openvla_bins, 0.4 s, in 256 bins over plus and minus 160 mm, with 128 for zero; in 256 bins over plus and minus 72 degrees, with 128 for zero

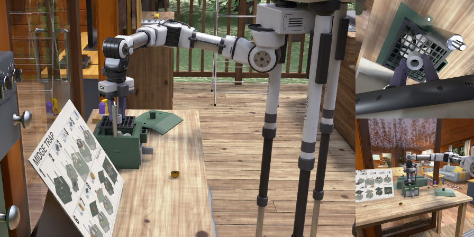R -198 -9 1637, -1 94 34, 71 -23 66, 31. Base. Camera 1504, 1 -94 -34

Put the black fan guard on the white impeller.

128 148 135 128 128 128 3 128 128 128
